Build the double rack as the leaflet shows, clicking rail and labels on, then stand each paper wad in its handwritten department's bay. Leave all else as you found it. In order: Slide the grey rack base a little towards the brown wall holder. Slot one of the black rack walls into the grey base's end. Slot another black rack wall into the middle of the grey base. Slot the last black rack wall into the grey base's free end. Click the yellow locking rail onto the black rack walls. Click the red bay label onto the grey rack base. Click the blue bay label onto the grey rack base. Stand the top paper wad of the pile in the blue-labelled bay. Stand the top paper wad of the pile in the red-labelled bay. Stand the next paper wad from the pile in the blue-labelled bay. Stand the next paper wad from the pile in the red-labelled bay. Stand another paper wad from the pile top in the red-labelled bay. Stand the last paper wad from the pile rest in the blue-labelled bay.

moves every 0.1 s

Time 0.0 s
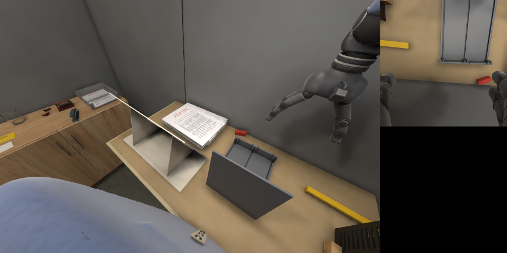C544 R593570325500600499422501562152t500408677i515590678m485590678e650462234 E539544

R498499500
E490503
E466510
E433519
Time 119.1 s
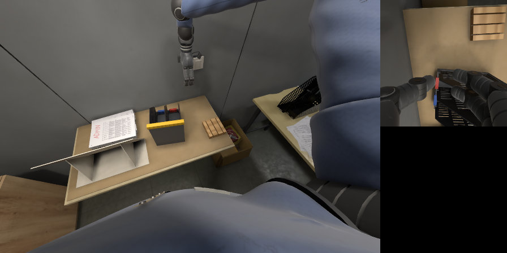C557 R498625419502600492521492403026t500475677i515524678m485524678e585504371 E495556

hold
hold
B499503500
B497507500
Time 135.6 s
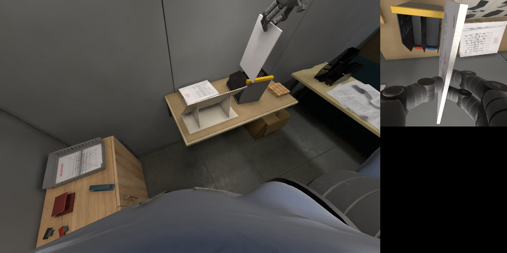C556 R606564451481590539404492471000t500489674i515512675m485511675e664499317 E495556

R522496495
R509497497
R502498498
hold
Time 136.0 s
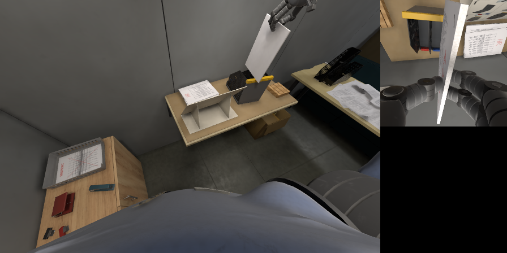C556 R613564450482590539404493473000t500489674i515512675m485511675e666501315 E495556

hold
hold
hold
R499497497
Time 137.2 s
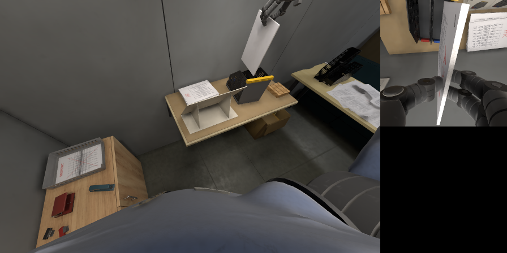C557 R608565471483591537404494471000t500489674i515512675m485511675e650496332 E495556

R498532512e494517515
R501547499e508526506
R502557494e513532503
R500559494e511532503
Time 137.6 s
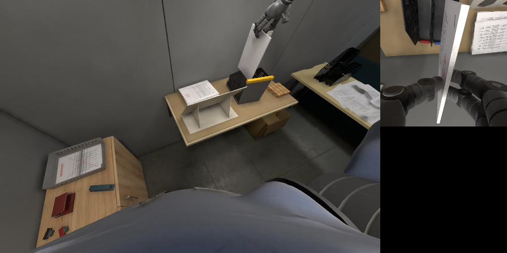C557 R608585475484591538404495471000t500489674i515512675m485511675e651505336 E495556

R499559495e509532504
R498556495e507529504
R498546494
R499537494
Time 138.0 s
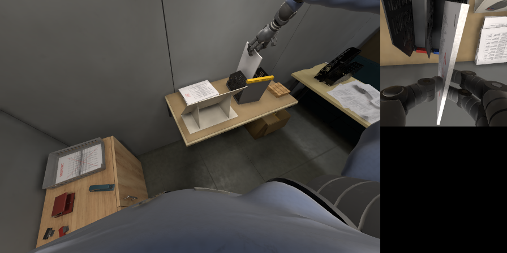C557 R608610473484591538404495471000t500489674i515512675m485511675e655516336 E495556

R498531493
R496530494
R495525494501500499500e499513505
R493520495501501498500e497508505
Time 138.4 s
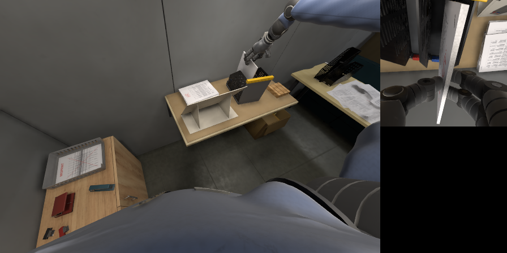C557 R607625472484591538404496471000t500489674i515512675m485511675e656523337 E495556

R486510494501500496500
R480504493502500493500t500521488i500486494m500484493
R479503494502500492500t500507497i500495498m500494498
R484503495501500493500t500499500i500501500m500501500
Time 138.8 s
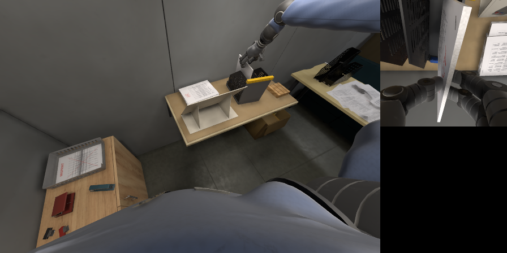C556 R600627470492591541404505471000t500489674i515513675m485511676e654522340 E495556

R492503496t500499500
hold
R500500498
hold
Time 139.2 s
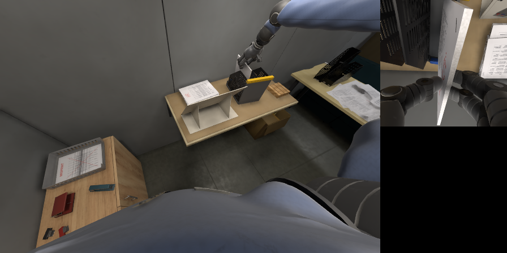C557 R599628469495591541405508471004t500488674i515514675m485513676e652521340 E495556

hold
Rm500498499
R497497499
R497497499
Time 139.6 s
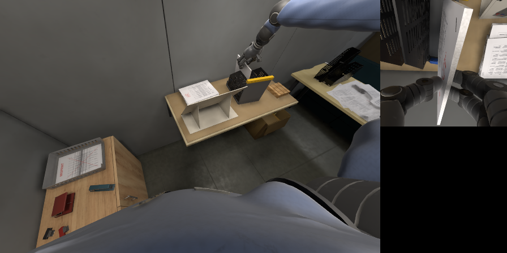C557 R598628469495591541405508471004t500487674i515514675m485513676e652521341 E495556

hold
Ri500498500
Rm500498499
Rm500497499
R499493498t500492500i500507500m500506500
R499484498t500489501i500511501m500509501
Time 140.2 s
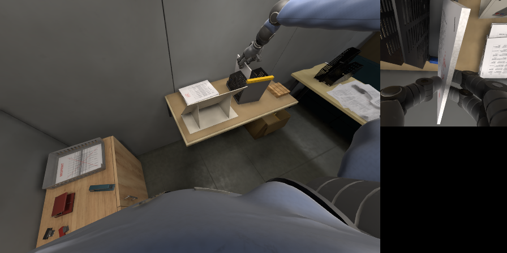C557 R598627469495591541405508471006t500486674i515514676m485513675e652521340 E495556

R498474499t500487502i500512502m500511502
R497466499t500493502i500505502m500507502e494486502
R488468502498500499500t500498501
R472477506496499499500m500501501
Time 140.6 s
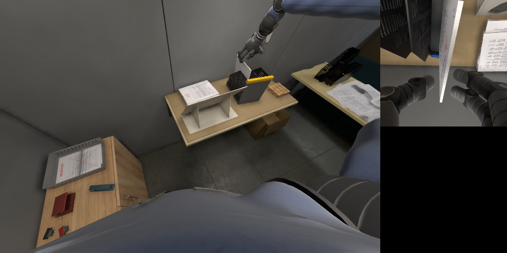C556 R596615470495591540405508471027t500474676i515524678m485523677e650515341 E495556

R460498511493497499500
R455519513491496499500
R456536512490497499500e448514540
R459546511490497500500e447522539
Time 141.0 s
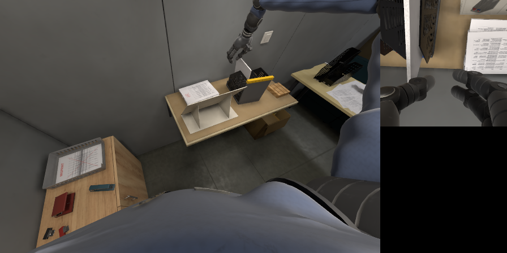C557 R578622475494596528406505465026t500475676i515524678m485524678e631516356 E495556

R463548509490497500500e447529536
R465550507490496500500e442532535
R467552507491496500500
R470555507491496499500
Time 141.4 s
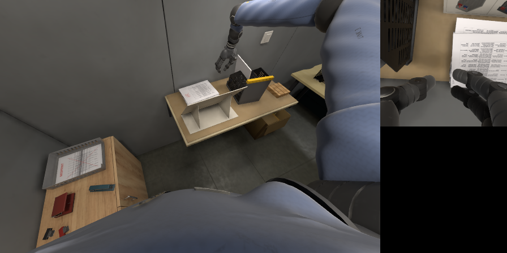C557 R563646479493599512408498460026t500475676i515524678m485523678e607528370 E495556

R475555506491496499500
R480553505492497500500
R486541502494498500500
R492526499496498500500
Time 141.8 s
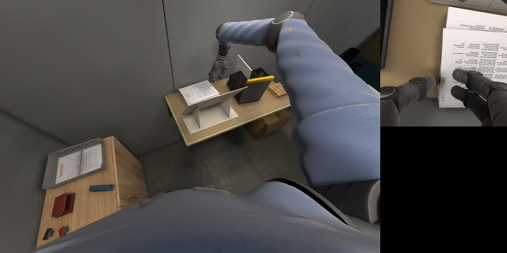C557 R555669481493600498410492456026t500475676i515524678m485523678e582548378 E495556

R496510499
R499502497
hold
hold
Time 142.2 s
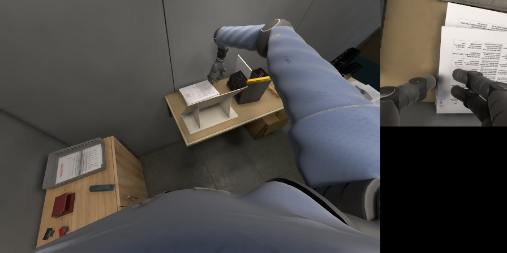C557 R554672482492600497411492455026t500475676i515524678m485523678e578551379 E495556

hold
R494510497
R490521495
R491524494499501499500
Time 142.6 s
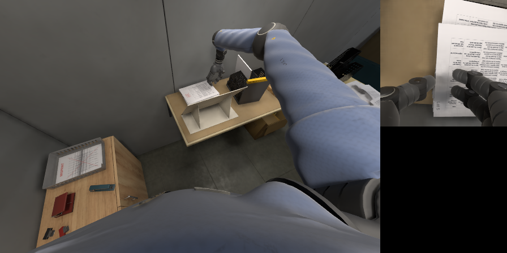C557 R551677481493600496411492455026t500475676i515524678m485523678e575555379 E495556

R493519495
R489512493
R486506489501500500500
R481501487
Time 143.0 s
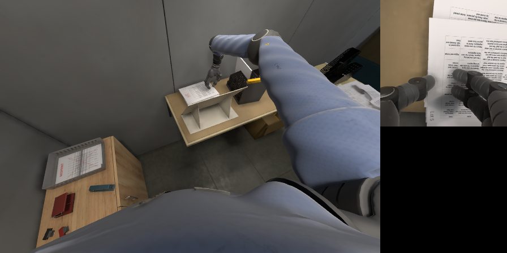C557 R547683480493600496410493456027t500474676i515524678m485523678e574558379 E495556

R477501485
R473501485e493501501
R473501486e491502502
R474501486e491502502
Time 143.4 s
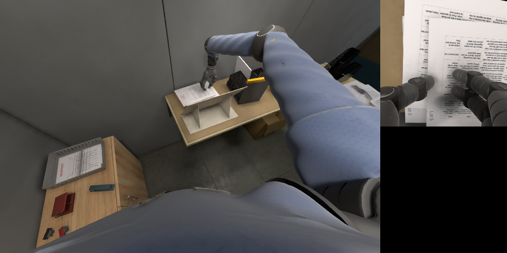C557 R537683475494600497410493456027t500474676i515524678m485523678e575555379 E495556

R477500486e493503502
R485493490t500502500
R491485493t500497500i500505500m500505500
R484481490500499500500t500496500
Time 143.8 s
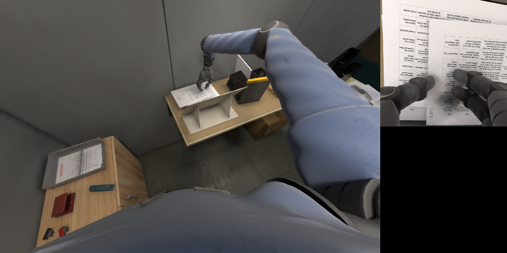C557 R530680471494600497410493456027t500475676i515524678m485524678e577552379 E495556

R468483483502498498500
R453487478505496493500t500498500
R445491475508493489500
R441494473510491486500e455487503
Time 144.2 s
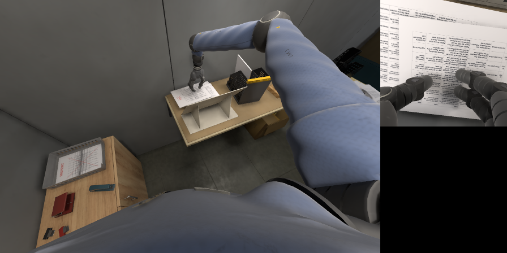C557 R512675463503600504414505450036t500470677i515528678m485528678e571545379 E495556

R443494474511490486500e447487502
R442495474511490486500e442492500
R444495474511491486500e436494497
R444496473511491486500e429499494
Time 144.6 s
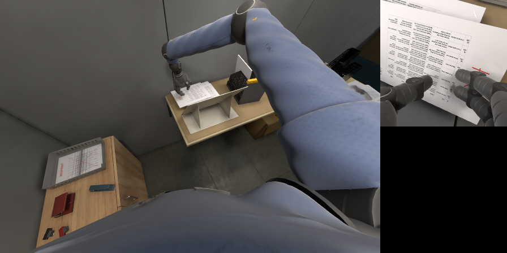C557 R488674452522595523426532441036t500470677i515528678m485528678e548539379 E495556

R445496474511491486500e428503490
R448500476510491487500e428508486
R455507479510491487500
R471520485509493489500
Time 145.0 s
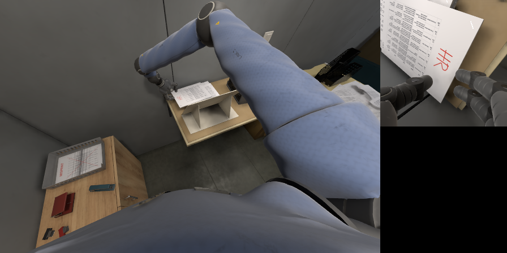C557 R467674443536584542443555439036t500470677i515529678m485528678e519540374 E495556

R486530492507495492500
R496529497504497495500
R501518499503498497500e497529498
R502507499e504521501
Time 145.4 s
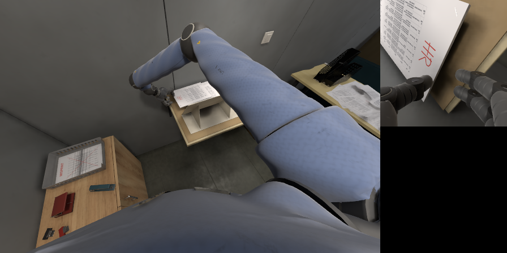C557 R464685442540577550452564440036t500470677i515529678m485528678e510552371 E495556

Re501509500
hold
hold
hold
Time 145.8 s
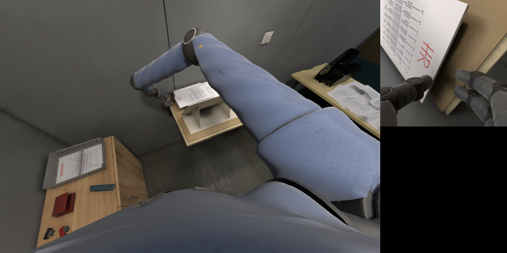C557 R464686442540577550452564440036t500470677i515529678m485528678e510554371 E495556

hold
R501499499
R502500500
R502500500
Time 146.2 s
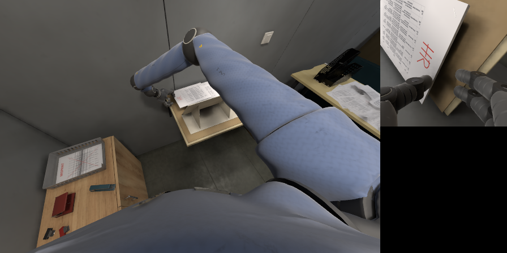C557 R464686442540577550452564440036t500470677i515529678m485528678e510554371 E495556

hold
hold
hold
R509500503
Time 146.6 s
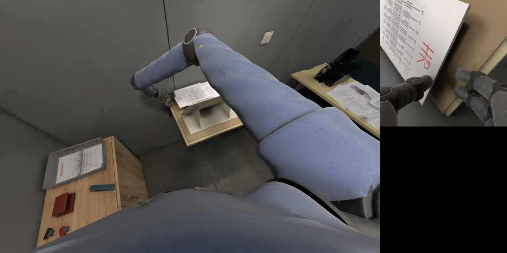C557 R465687442540577550452564440036t500470677i515529678m485528678e510554371 E495556

R518502508
R523502510
R522500510t500504500i500496500m500496500
R518498508t500505500m500495500
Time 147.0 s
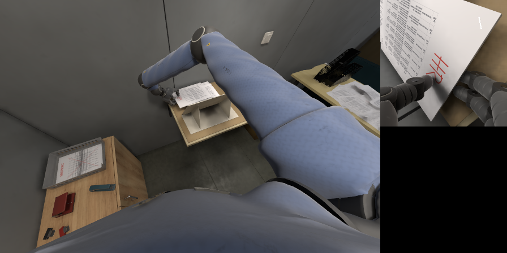C557 R474688447540577550452564440033t500472677i515527678m485527678e517554373 E495556

R514498506t500505500i500496500m500495500
R507498502t500505500i500496500m500495500
Rt500505500i500500501m500495500
Rt500505500i500501500m500495500
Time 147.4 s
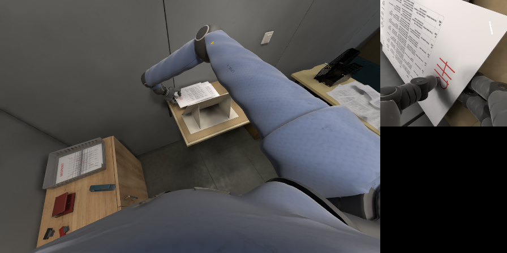C557 R477688448540577550452564440023t500478676i515526679m485521678e521553374 E495556

Rt500505500m500495500
Rt500505500m500499500
Rt500506498i500493498m500495498
Rt500518492i500482495m500484494
Rt500529484i500473490m500474488
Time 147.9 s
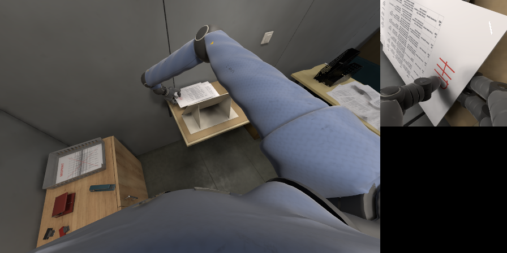C557 R477688448541576550452565441014t500484675i515522677m485518678e520553374 E495556

Rt500531482i500474489m500472487
Ri500476491m500472487
R499498499t500529484i500478492
R499487499t500528485
